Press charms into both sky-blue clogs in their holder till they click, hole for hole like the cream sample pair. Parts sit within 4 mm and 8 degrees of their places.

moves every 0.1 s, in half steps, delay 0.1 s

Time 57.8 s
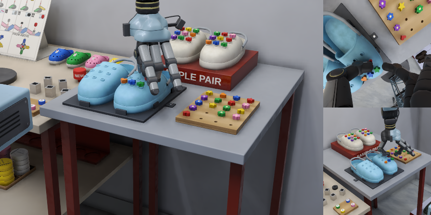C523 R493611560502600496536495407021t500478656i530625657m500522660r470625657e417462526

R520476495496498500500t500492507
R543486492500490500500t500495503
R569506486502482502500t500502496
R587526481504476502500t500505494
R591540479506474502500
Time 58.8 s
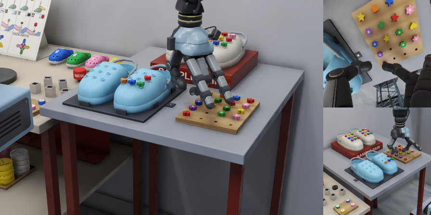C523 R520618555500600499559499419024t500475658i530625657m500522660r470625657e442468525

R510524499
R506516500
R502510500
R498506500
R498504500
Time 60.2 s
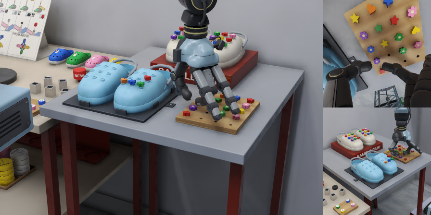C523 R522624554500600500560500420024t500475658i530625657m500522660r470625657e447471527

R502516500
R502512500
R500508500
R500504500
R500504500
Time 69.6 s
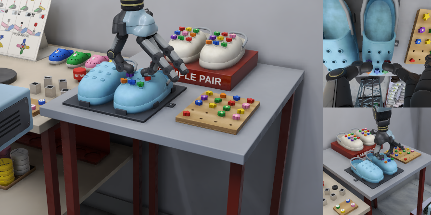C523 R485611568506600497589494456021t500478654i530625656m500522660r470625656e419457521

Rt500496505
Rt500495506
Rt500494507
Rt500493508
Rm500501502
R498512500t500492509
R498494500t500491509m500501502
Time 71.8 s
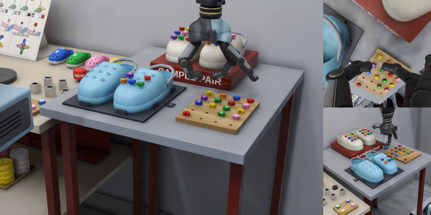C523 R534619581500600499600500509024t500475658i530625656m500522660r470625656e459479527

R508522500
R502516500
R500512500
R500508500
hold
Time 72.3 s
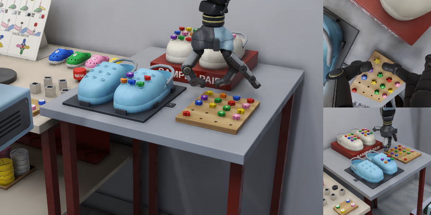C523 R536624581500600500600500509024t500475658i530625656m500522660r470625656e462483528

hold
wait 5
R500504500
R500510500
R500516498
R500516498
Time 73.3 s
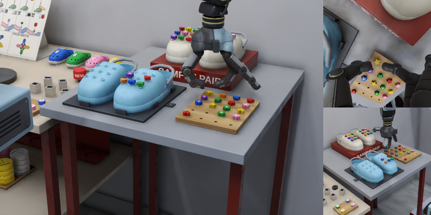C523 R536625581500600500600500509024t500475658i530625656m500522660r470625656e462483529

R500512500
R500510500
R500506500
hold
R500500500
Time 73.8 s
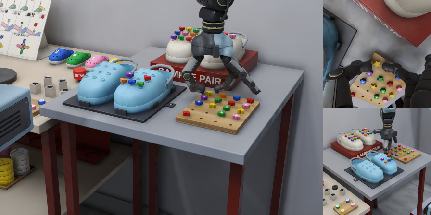C523 R536628581500600500600500509024t500475658i530625656m500522660r470625656e463485529

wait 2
Rt500503500m500496500
Rt500505500m500495500
Rm500495500
Rt500504500m500495500
Rt500503500m500495500
Rt500503500m500495500
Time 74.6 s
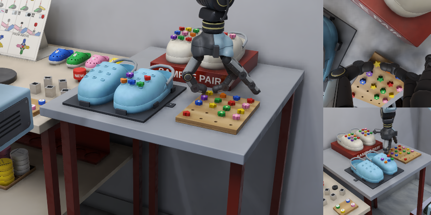C523 R536628581500600500600500509014t500480658i530625656m500517660r470625656e463485529

Rt500500499i500500501m500499499r500499501
Rt500501498i500496504m500496497r500494505
Ri500493506r500493506
Rt500503498i500493506m500496498r500493506
Ri500492506m500496499r500492506
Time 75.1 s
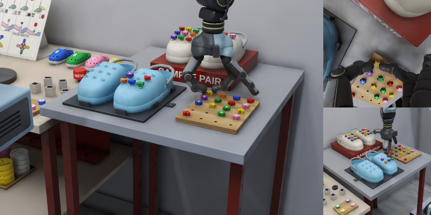C523 R536628581500600500600500509012t500480658i530622660m500515660r470621660e463485529

Ri500492506r500492506
Rt500503499i500492506r500492505
Ri500503497r500503498
Ri500503498r500503498
hold
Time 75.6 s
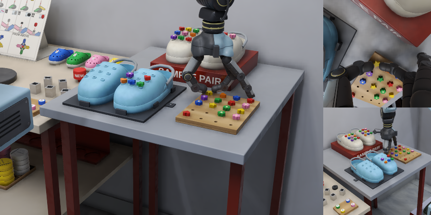C523 R536628581500600500600500509012t500480658i530612667m500515660r470611667e463485529

Ri500503497r500503497
Ri500503497
Rr500503497
Ri500503497r500503497
hold
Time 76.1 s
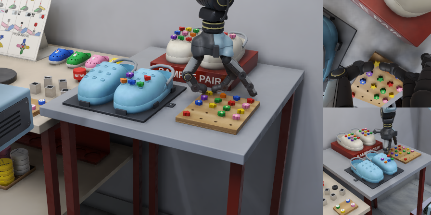C523 R536628581500600500600500509012t500480658i530618662m500515660r470617663e463485529

hold
hold
R500498500
R500494500
R500488500
R500480500
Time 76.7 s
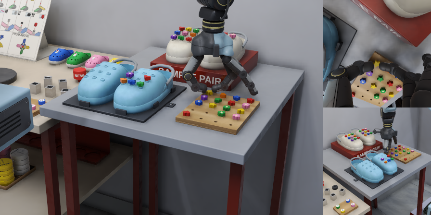C523 R536627581500600500600500509012t500480658i530619660m500515660r470619661e463485529

R498468500500498500500
R496452500500496500500
R484432495500488500500
R467420490500476500500
R435422484500456500500
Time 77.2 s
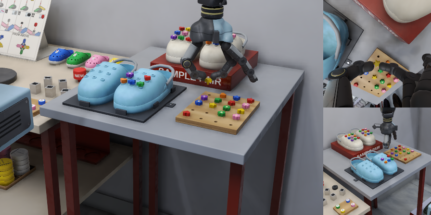C523 R534616580500600500599500515012t500480658i530620660m500515660r470619661e460479526

R407432476500438500500
R388452469498424500500
R382468467498422502500
R384484469498426502500
R393492474498434502500
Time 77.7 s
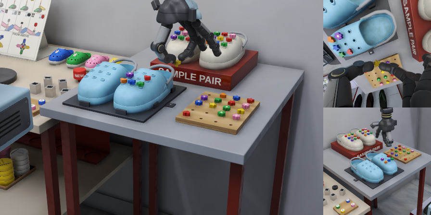C523 R509603574501600501575499566012t500480658i530620660m500515660r470619661e448459513

R409500477498448502500
R425504482498462502500
R445508485500476502500
R457508487500484502500
R473512490
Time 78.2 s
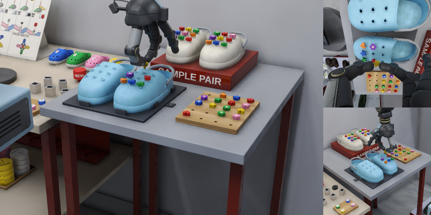C523 R489603569500600501546499589012t500480658i530620660m500515660r470619661e441450505

R482512497
R490512497500500500500
R496508500
hold
hold
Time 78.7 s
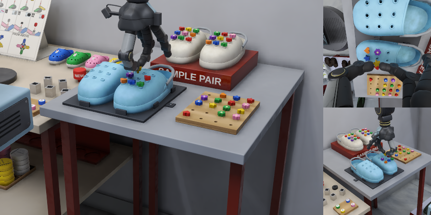C523 R486606568500600500544500590012t500480658i530620660m500515660r470619661e441450505

hold
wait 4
R500506500
R500510500502498500500
R500514500
R500512498e500504508
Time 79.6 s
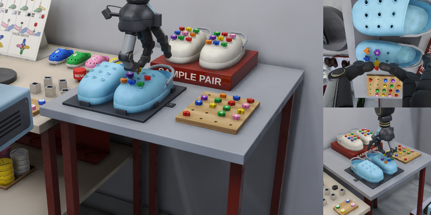C523 R486607568500600501543499590012t500480658i530620660m500515660r470619661e441451505

R500512500
R500510500
R500508500
R500508500
R500508500
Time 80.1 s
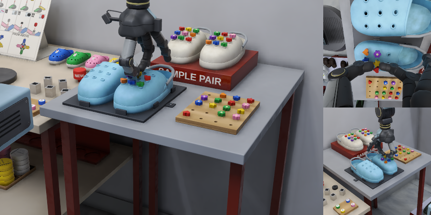C523 R486610568500600501543499590012t500480658i530620660m500515660r470619661e442452507

R500508500
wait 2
Rt500502499i500499501m500497499
R500500500t500501500i500500501m500499500
Rt500499500i500500499m500501500
Ri500500499
R500498500t500498500i500500499
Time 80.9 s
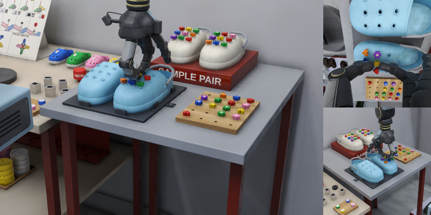C523 R486611568500600501543499590012t500480658i530619661m500515661r470619661e442452508

Ri500501500m500502500
Rt500496500i500502499m500505500r500502499
R500498500t500496500m500507500r500503498
R500496500t500497500i500503499r500503498
R500492500t500499500i500502499r500503498
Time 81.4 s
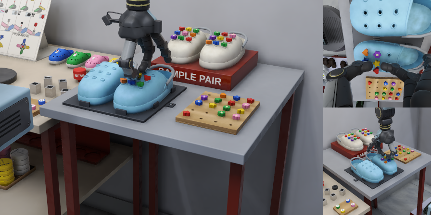C523 R486610568500600501543499590020t500476658i530621659m500520660r470621660e442452507

R502490506502500498500i500502498r500503498
R505490514504500498500i500501499
R509494521506500496500
R511498521506500496500
R509504517
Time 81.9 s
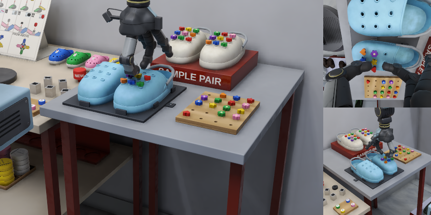C523 R487608570501600504543496590025t500475658i530624657m500523661r470625657e441452507

R505506510504500498500
R502512504
R500516500
R500520500
R500524502
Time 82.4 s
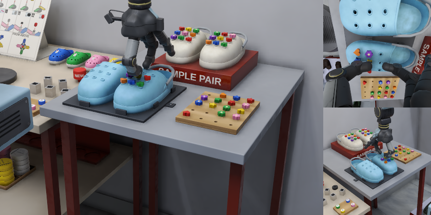C523 R488610573503600506543493590024t500476657i530624657m500523661r470625657e442453508

R500524502
R502526504t500498504
hold
R502522504t500497506
Rt500497507
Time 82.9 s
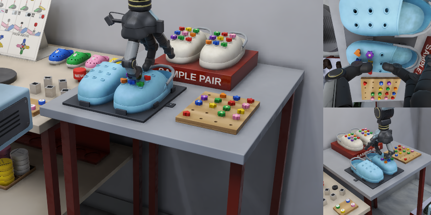C523 R488611573502600505543494590023t500477654i530624657m500523661r470625657e443454509

Rt500497508
Rt500496508
R502512504t500496509
R502496504t500495509
R508484502t500495509
R522478499502502498500
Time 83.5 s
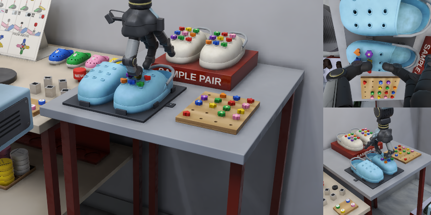C523 R488609573502600505543494590025t500475660i530624657m500523661r470625657e442453508

R548480495500506500500t500497503
R576490494500514500500t500501497
R605504494500522500500t500503494
R621514491498528502500
R631518490496532502500
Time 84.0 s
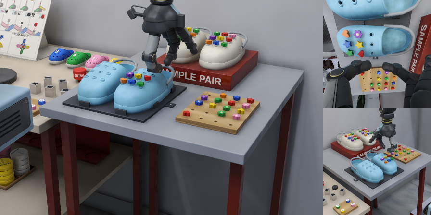C523 R506607572503600505553494585026t500474660i530624657m500523661r470625657e447455508

R635522490496536502500
R633524492498538502500
R631526492498538502500
R625528491498534502500
R613530493500528500500
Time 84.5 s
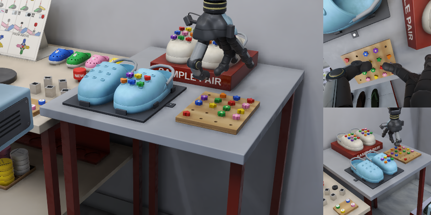C523 R539613570501600501577499564025t500475658i530624657m500523661r470625657e464469514

R595528494500522500500
R579526493500516500500
R558526497500510500500
R542524496500506498500
R528522498
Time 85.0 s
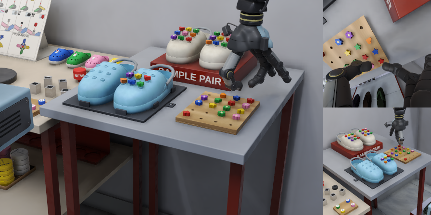C523 R559620568499600500586501552025t500475658i530624657m500523661r470625657e478484517

R518520499
R510516501
R502510500
R498506500
hold
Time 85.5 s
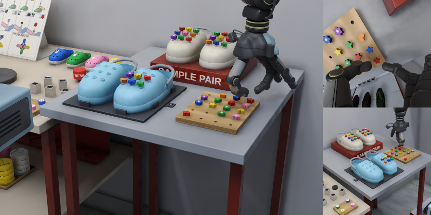C523 R563624568500600500586500551025t500475658i530624657m500523661r470625657e482489518

hold
hold
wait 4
R502504500
R502510500
R502516500
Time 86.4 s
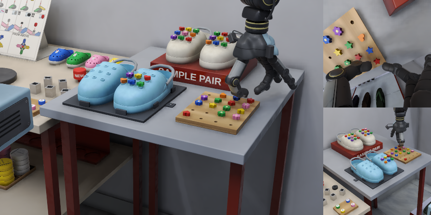C523 R563625568500600500586500551025t500475658i530624657m500523661r470625657e482489518

R500516500
R500512500
R500508500
R500506500
hold
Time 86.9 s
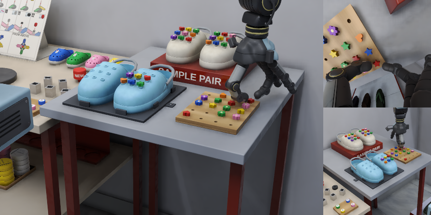C523 R563628568500600500586500551025t500475658i530624657m500523661r470625657e483491519

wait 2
Rt500501500m500498500
Rt500504500m500494500
hold
Rt500504499m500494499
Rt500504499m500494499
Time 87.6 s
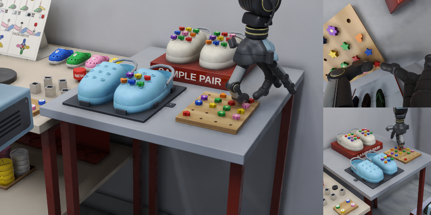C523 R563628568500600500586500551017t500478658i530624657m500518661r470625657e483491519

Rm500495500
Rt500504500m500495500
Rt500500499i500499501m500498498r500499501
Rt500501498i500494505m500497497r500494505
Ri500493506r500493506
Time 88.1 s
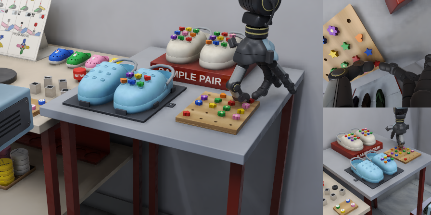C523 R563628568500600500586500551012t500479658i530624658m500514660r470624657e483491519

Rt500504499i500492506m500495499r500492506
Rt500504499i500492506r500492506
Ri500492506r500492506
Ri500493505m500495498r500492505
Ri500503498r500503498
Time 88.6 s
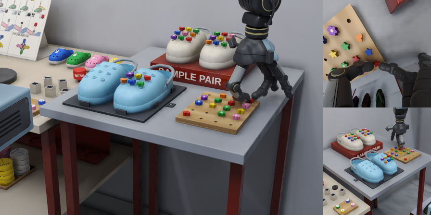C523 R563628568500600500586500551011t500480658i530612667m500514661r470612667e483491519

Ri500503498r500503498
hold
Ri500503498r500503498
hold
Ri500503497r500503497
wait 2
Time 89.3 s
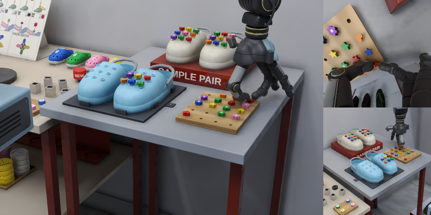C523 R563628568500600500586500551011t500480658i530616664m500514661r470616664e483491519

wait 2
R500498500
R500494500
R500488500
R498480500
R490470499500502500500
